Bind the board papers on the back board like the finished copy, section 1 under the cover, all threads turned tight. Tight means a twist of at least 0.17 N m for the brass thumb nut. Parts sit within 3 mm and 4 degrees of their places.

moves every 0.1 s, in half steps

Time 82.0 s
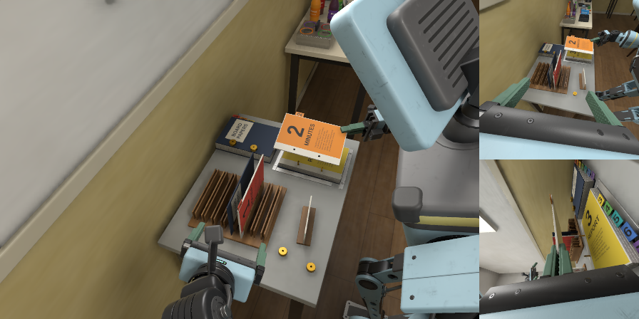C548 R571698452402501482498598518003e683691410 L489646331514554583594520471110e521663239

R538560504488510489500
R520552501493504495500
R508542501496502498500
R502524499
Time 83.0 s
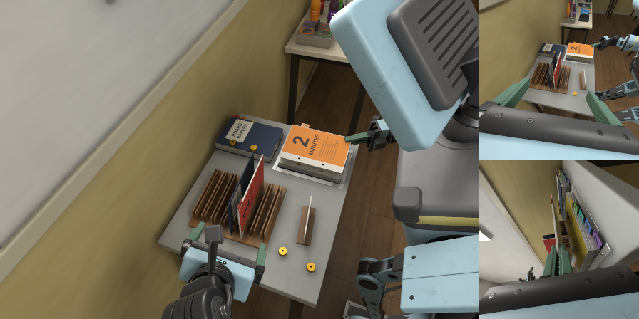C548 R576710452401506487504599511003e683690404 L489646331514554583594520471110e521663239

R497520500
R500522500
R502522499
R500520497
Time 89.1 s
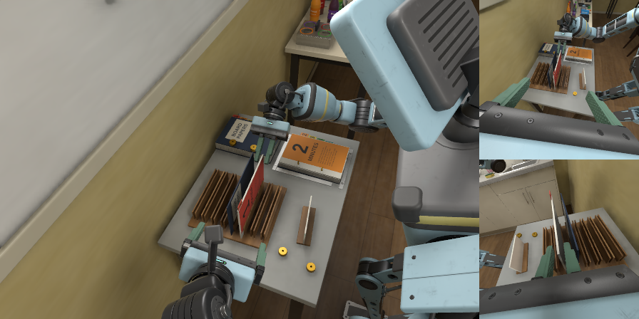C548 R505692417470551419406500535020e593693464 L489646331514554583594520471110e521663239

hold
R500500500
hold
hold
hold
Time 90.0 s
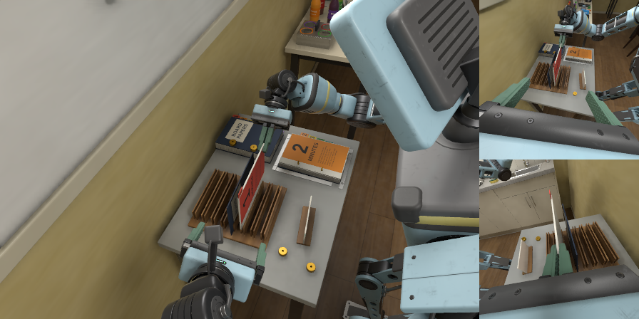C548 R506679420469547417406500535003e592690466 L489646331515554583594520471110e521663239

R510384523465500512500
R508384522456500517500e494506490
R508384522450500519500e493516480
R514394522449502515500e497520479
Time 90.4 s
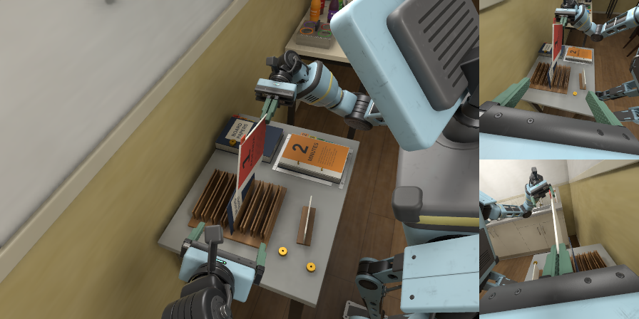C548 R508654424465514407406500535003e591690465 L489646331515554583594520471110e521663239

R531426526450510503500
R549464532454518492500
R564502534460524482500
R570524535464526473500
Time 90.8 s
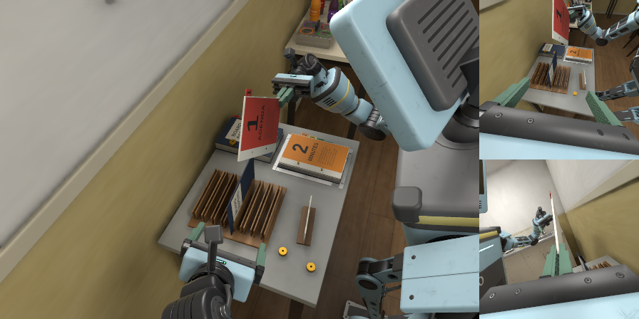C548 R519649431451489413414521546003e603699462 L489646331515554583594520471110e521663239

R571534534464526470500
R571536534465524469500
R571540534467524471500e624524451
R571542534467526471500
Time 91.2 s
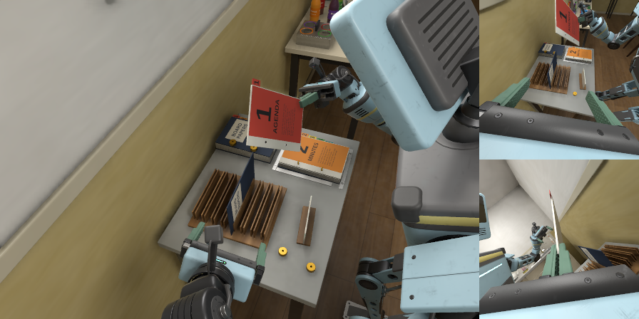C548 R534657439432481429432551552003e631705454 L489646331515554583594520471110e521663239

R570548529465526472500
R569556528464526470500
R569564525464526470500
R568570523467526471500
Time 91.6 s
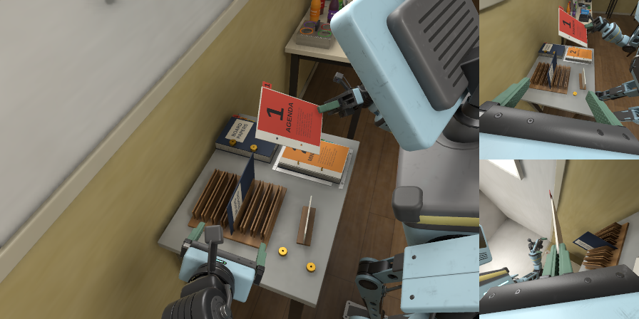C548 R549669445416482449456577547003e657705438 L489646331515554583594520471110e521663239

R568578521467526471500
R567582519465526472500
R565584518465526472500
R565586518467526471500
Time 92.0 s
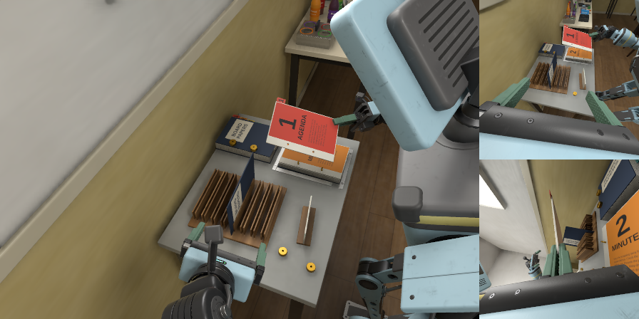C548 R564687449405492471483594531003e675698418 L489646331515554583594520471110e521663239

R564580516468524472500
R558574516471522475500e533466437
R543568513479516481500e518480453
R526560506485510489500e505492472
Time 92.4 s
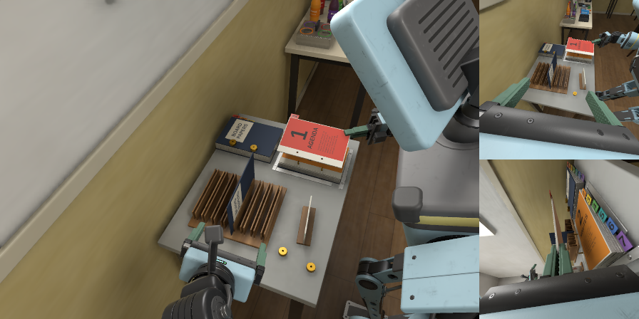C548 R575703452401504485502599514003e683691405 L489646331514554583594520471110e521663239

R513550502
R504540502499502498500
R501522502
R500508500500500500500
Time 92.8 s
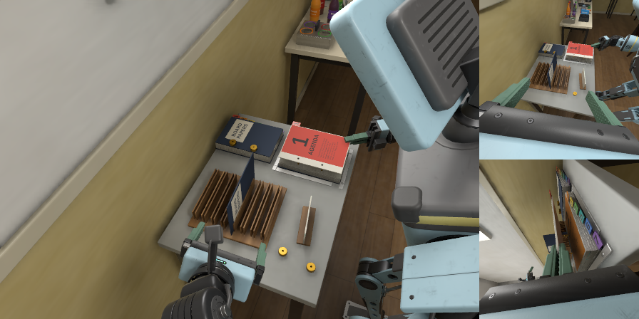C548 R576710452401506487504599512003e682691403 L489646331514554583594520471110e521663239

hold
hold
R501506502498500501500
R503512500
R501518502
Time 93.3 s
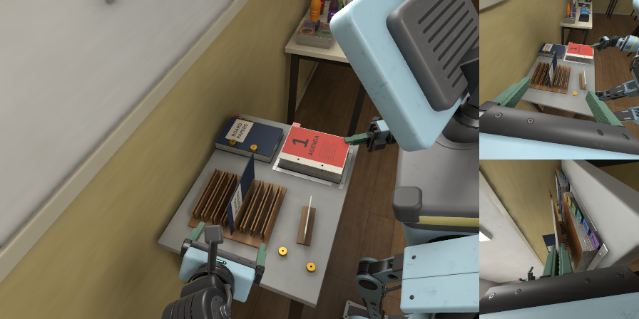C548 R576711452401506487504599511003e681692403 L489646331514554583594520471110e521663239

R501520502
R500518500
R500514497
hold
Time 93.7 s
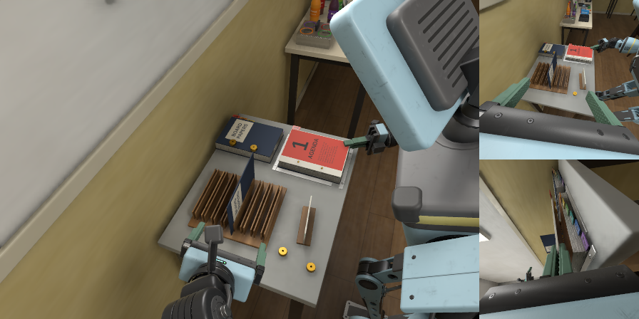C548 R576715452401505487504599511003e680693402 L489646331515554583594520471110e521663239

hold
hold
R500500500500500500510
R500500500500500500506
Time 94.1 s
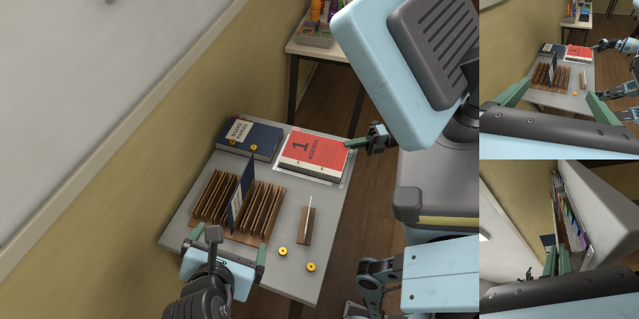C548 R577715452401506487504599511004e680693402 L489646331515554583594520471110e521663239

hold
hold
R511498506
R529498512
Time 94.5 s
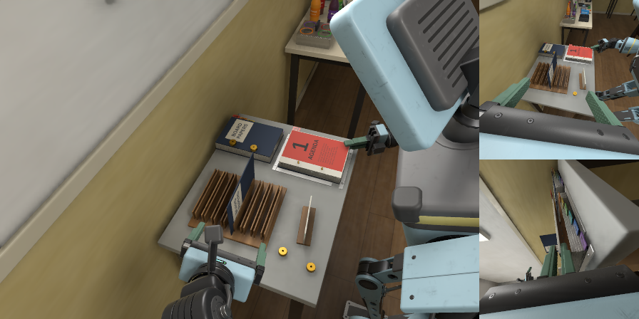C548 R577715452401505487504599511009e680693402 L489646331515554583594520471110e521663239

R544494517500500500511
R551484522
R540460518
R517422507501498502500
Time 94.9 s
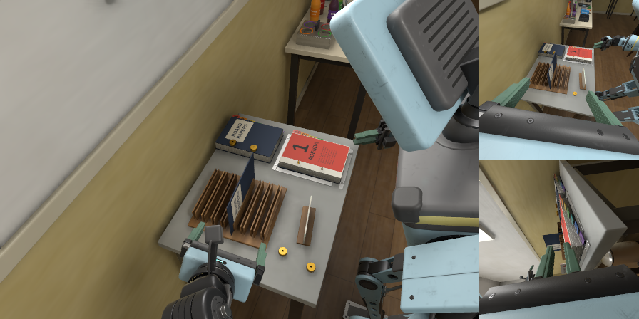C548 R587711456401506487504599511020e685688402 L489646331515554583594520471110e521663239

R483412493511490506500
R454434484525478510500
R435458480534470515500
R427472476537466515500
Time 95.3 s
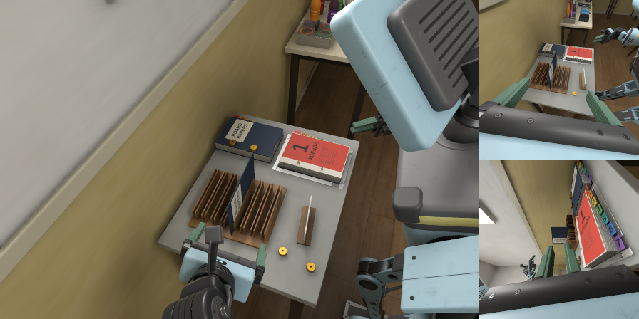C548 R579697454403502474495596526020e685689411 L489646331514554583594520471110e521663239

R425480475538466517500
R428480475538468517500
R428482475537468515500e437536581
R429482476537466515500
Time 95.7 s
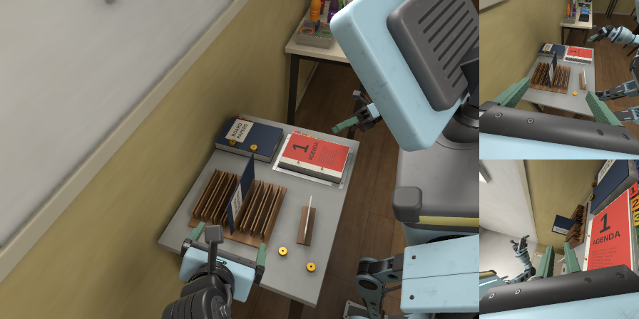C548 R563692448413502451475584548020e673697429 L489646331514554583594520471110e521663239

R429484476538466517500
R431484478537468515500
R431484478537468515500
R432484477537468515500
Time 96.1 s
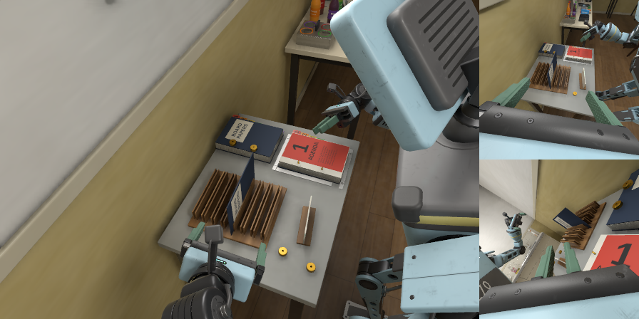C548 R548689443427508432452564560020e657701448 L489646331514554583594520471110e521663239

R431484478537468515500
R431486481538466517500
R431486481538466517500
R432486479537468515500e389482549
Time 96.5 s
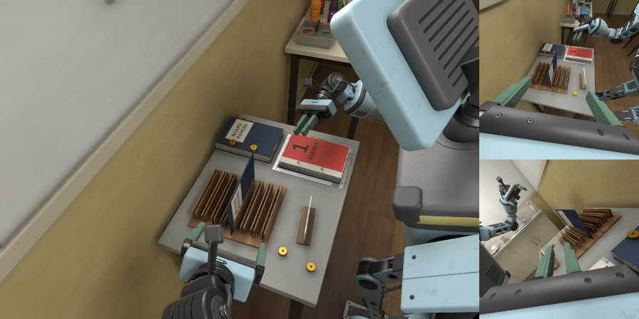C548 R533686439444521420430539560020e635698463 L489646331514554583594520471110e521663239

R431486481537468515500
R431486481538468517500
R430486484538468517500
R433488484534470515500
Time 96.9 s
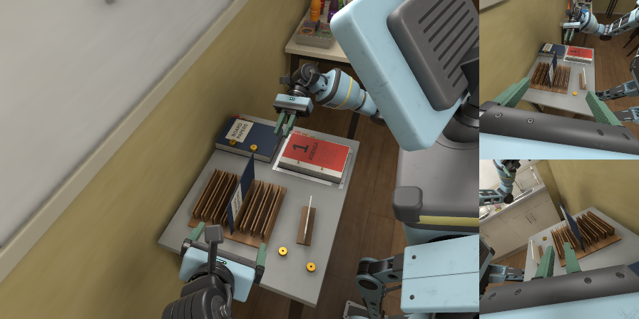C548 R518683435461539417413515548020e611692470 L489646331514554583594520471110e521663239

R435494482530474514500
R435506477522482510500
R442516476514490507500
R453520477
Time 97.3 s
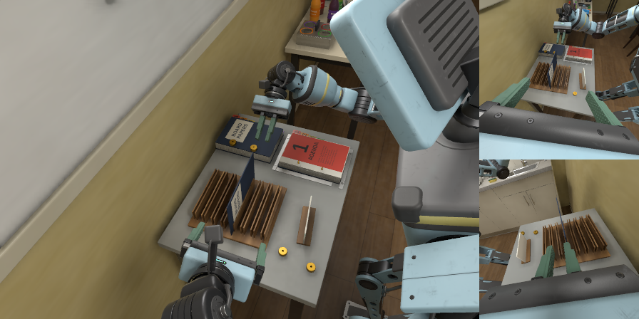C548 R505684431470550419407501535020e593687469 L489646331514554583594520471110e521663239

R470516484
R488508492501500502500
hold
R500500500500500500500
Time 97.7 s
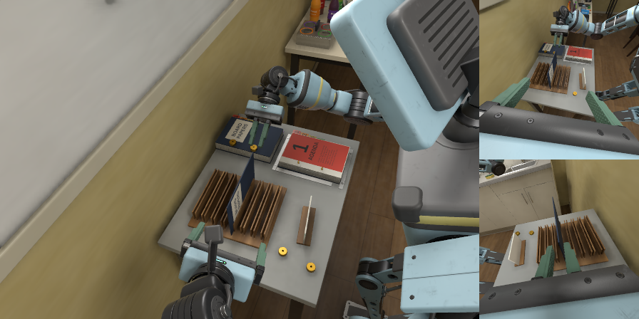C548 R501686428470551419406500535020e589687467 L489646331514554583594520471110e521663239

hold
hold
R495506488
R490514477
R488520468
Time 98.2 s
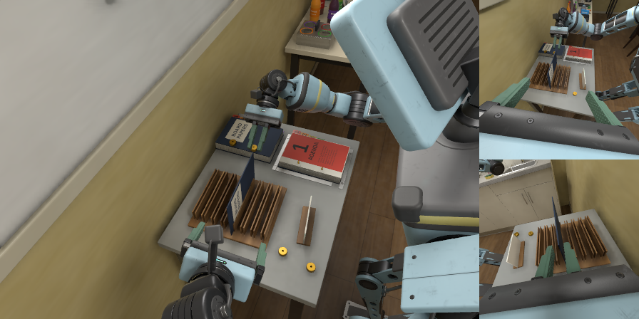C548 R500688425470551419406500535020e589688466 L489646331515554583594520471110e521663239

R488522468
R488520471e490514479
R490516477
R494508487
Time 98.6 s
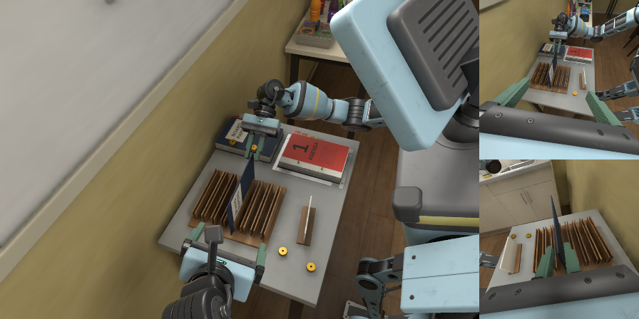C548 R498692420470551419406500535020e587691462 L489646331515554583594520471110e521663239

hold
R500500500
R500500500500500500480
R500500500
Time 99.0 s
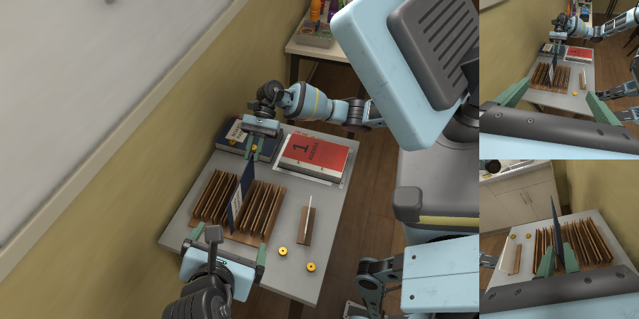C548 R497692419470551419406500535018e587691462 L489646331514554583594520471110e521663239

hold
hold
hold
hold
R502478506
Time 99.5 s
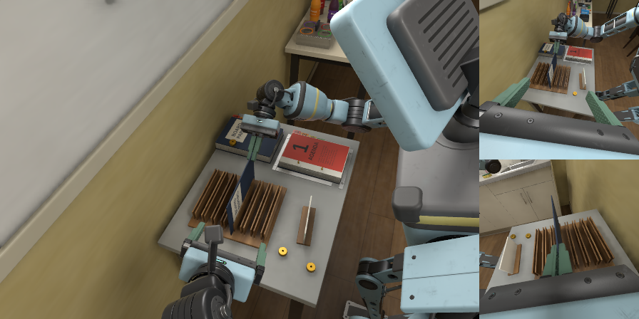C548 R497692419470551419406500535002e587691462 L489646331515554583594520471110e521663239

R506452513497500500500
R507418520490500504500
R510396523480500507500
R510384523466500513500
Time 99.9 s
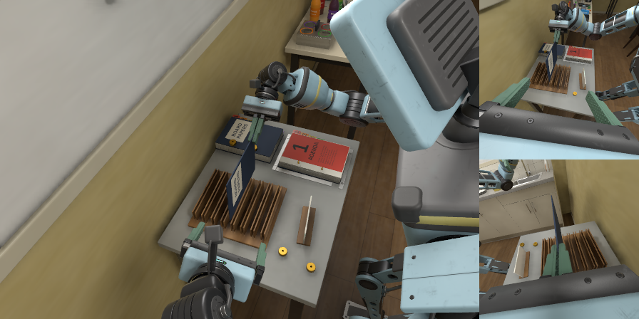C548 R499673424468542415406500535002e585687465 L489646331515554583594520471110e521663239

R508384522456500517500e493504492
R508386522449500518500e493514482
R515394524449502515500e499518480
R534426527451510505500
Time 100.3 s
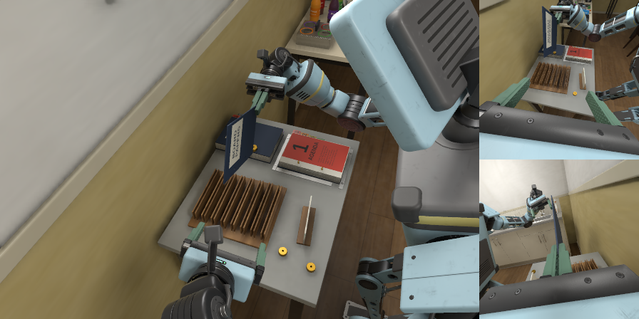C548 R502650428464505407407502536002e584688463 L489646331515554583594520471110e521663239

R555464529455518491500
R570502532459524480500
R578522533462526475500
R581534533464526470500
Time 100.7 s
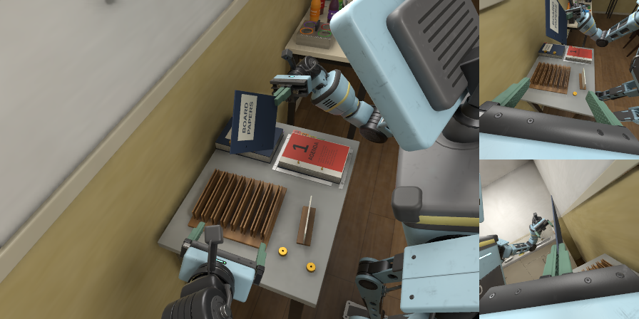C548 R515650434449487415416525547002e604700460 L489646331515554583594520471110e521663239

R580536531465524469500
R580540531465526469500
R580542529465526472500e629524444
R579548527465526472500e624516432
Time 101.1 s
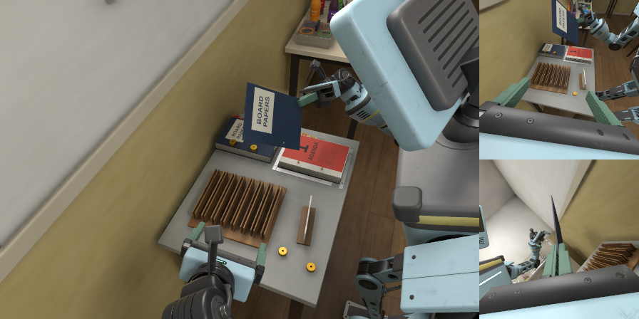C548 R534659442427480434437558552002e633706452 L489646331515554583594520471110e521663239

R578556525465526469500e622504424
R576566524465526469500
R575572520465524472500
R574578518465524472500
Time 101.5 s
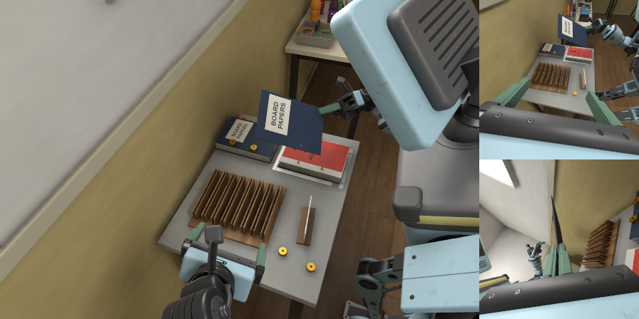C548 R551674447412484455463582543002e659706434 L489646331515554583594520471110e521663239

R574582515467526471500
R576586514465526469500
R576586514465526469500
R570578514469524474500
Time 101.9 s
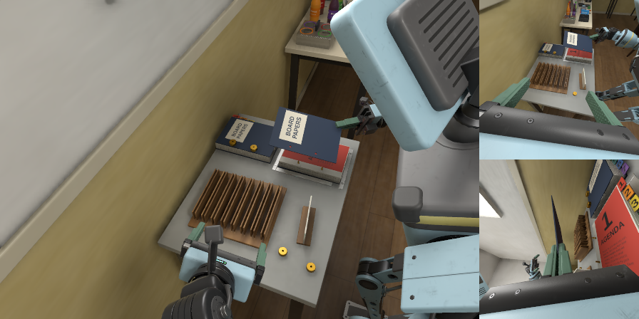C548 R565690450404494473487595527002e677697414 L489646331515554583594520471110e521663239

R563574514472522477500
R546566510479516481500
R529558506487510488500
R515552503493506495500
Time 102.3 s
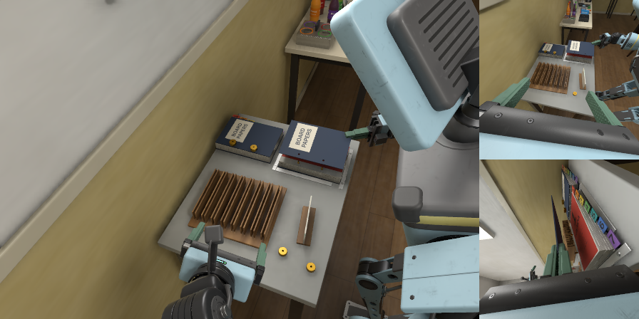C548 R576706452401505486504599512002e683690404 L489646331514554583594520471110e521663239

R506542500496502498500
R500522500
hold
R500500500
R500500500
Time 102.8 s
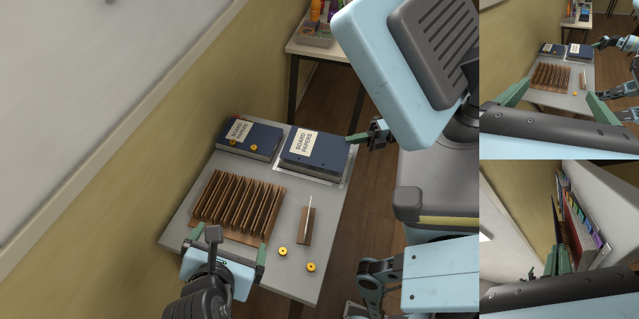C548 R576710452401506487504599510002e682691402 L489646331514554583594520471110e521663239

R500502500
R498506501
R498512501501502502500
R498518501
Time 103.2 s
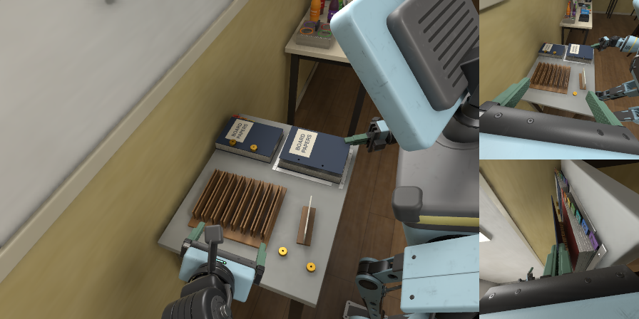C548 R576712452401506487504599511002e681692402 L489646331514554583594520471110e521663239

R500518500
R500512500
R500508500
R500504500
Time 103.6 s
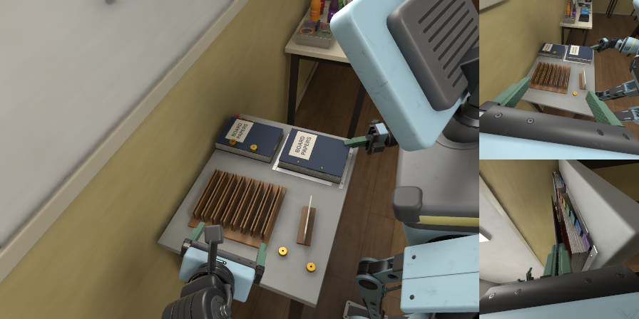C548 R576714452401505487504599511002e680693402 L489646331515554583594520471110e521663239

hold
hold
R500500500500500500510
R500500500500500500507
hold
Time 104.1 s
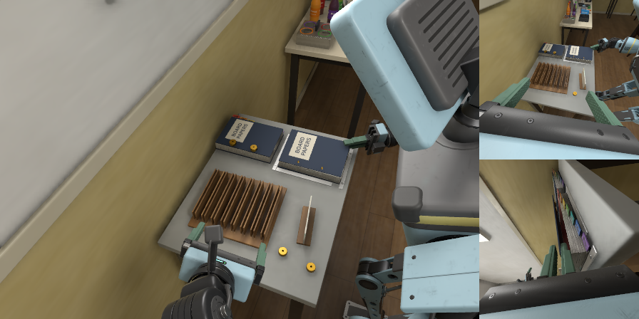C548 R576715452401506487504599511009e680693402 L489646331515554583594520471110e521663239

hold
R503500500
R517498504
R533498508
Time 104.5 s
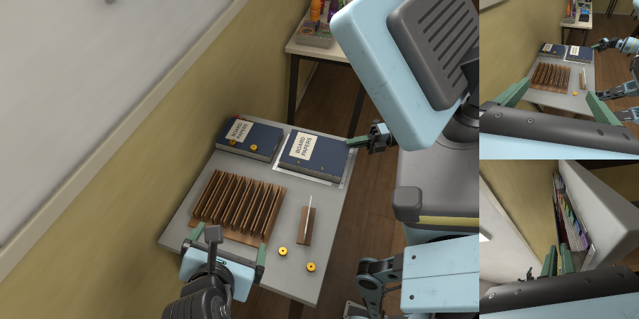C548 R579714453401506487504599511009e680693401 L489646331515554583594520471110e521663239

R543498510
R540500510
R524506506
R504512502e492508497
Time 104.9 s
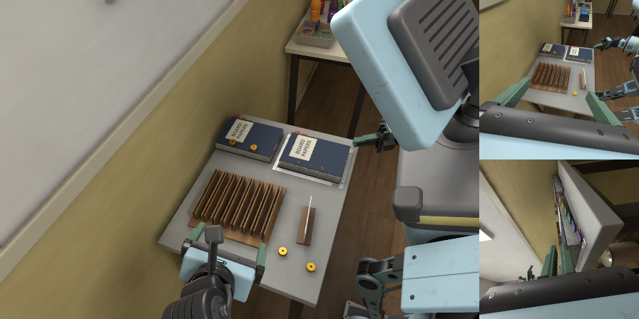C548 R585715454401506488504599511009e683690400 L489646331514554583594520471110e521663239

R492510499
R485504497
R485500497
R486500499
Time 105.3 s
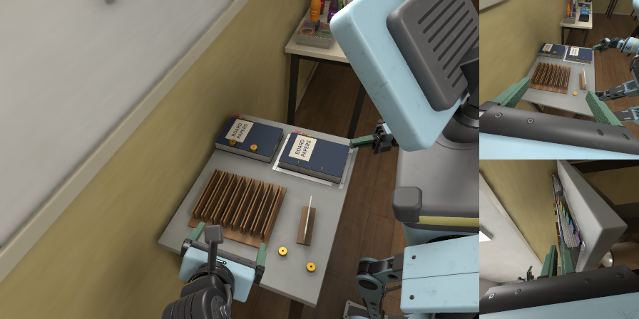C548 R582716454401505487504599511008e681692400 L489646331515554583594520471110e521663239

R492502499
hold
hold
hold
R515494503
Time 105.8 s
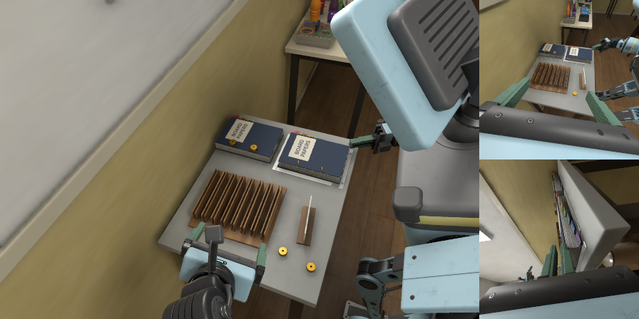C548 R582716454401505487504599511008e681692400 L489646331514554583594520471110e521663239

R530480504
R523442502500498500500
R503408495504494502537
R476414476517484504500
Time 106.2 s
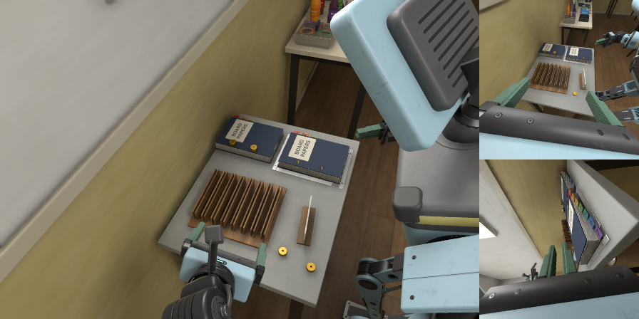C548 R585702453401505484503599514020e686687401 L489646331514554583594520471110e521663239

R456440459528472505500
R443464449536462505500
R438478443541458507500
R439486442542458509500
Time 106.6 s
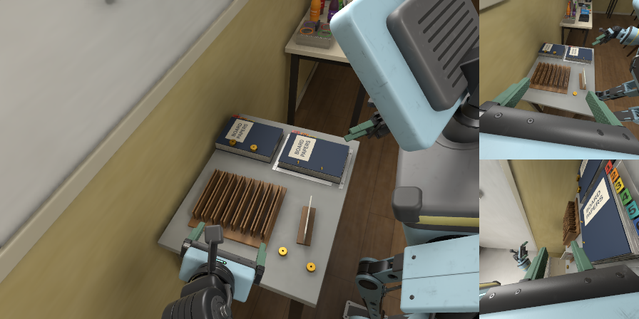C548 R573695442409509460491591539046e685689414 L489646331514554583594520471110e521663239

R440486443541458507500e461530586
R440488443541458507500
R442488445541458507500
R441490448541458507500
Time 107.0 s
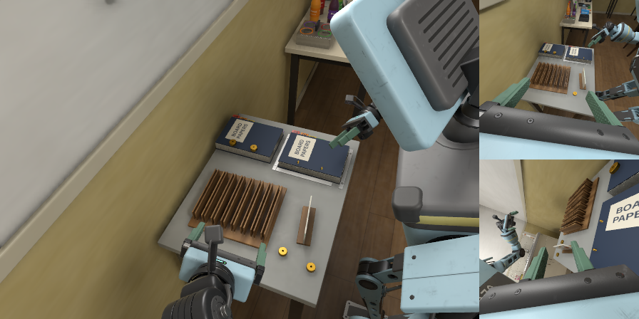C548 R560692430424520438471575559046e675695434 L489646331514554583594520471110e521663239

R441488448542458509500
R441488448542458509500
R443490446541460507500
R444490451539462506500e379496589
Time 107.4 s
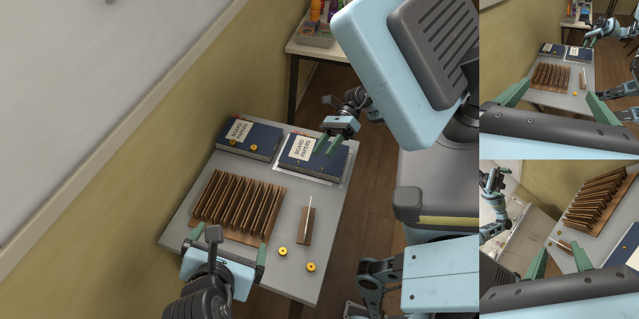C548 R548690419444538426447553567046e655695458 L489646331514554583594520471110e521663239

R448492455538462507500e370496570
R448492458538462507500e358510538
R446492456538462507500e347510516
R443488452539460506500e341496508
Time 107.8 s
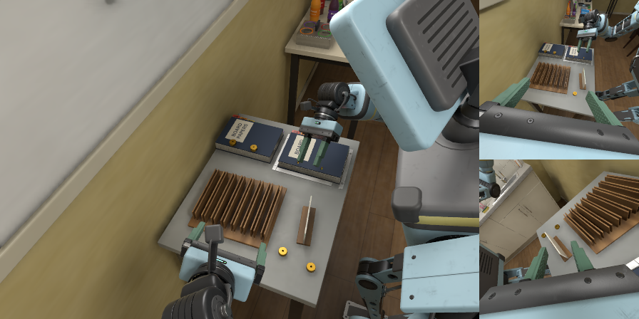C548 R536688410463557426427531561046e625697467 L489646331514554583594520471110e521663239

R442490455541458507500
R446492456538456510500e358462504
R455496457536454511500
R464500455532450515500
